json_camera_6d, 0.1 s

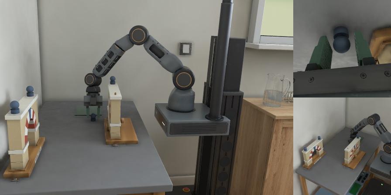R -283 94 1481, 0 100 0, 98 0 18, 42. Base. Camera 510, 5 -97 -25
{"arm": {"position": [-0.283, 0.094, 1.481], "rotation": [-0.177, 0.005, 0.984, 0.984, -0.001, 0.177], "gripper": 0.042}, "base": [0.000, 0.000, 0.000]}

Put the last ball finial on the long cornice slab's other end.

{"arm": {"position": [-0.283, 0.100, 1.482], "rotation": [-0.176, 0.005, 0.984, 0.984, -0.001, 0.177], "gripper": 0.002}, "base": [0.000, 0.000, 0.000]}
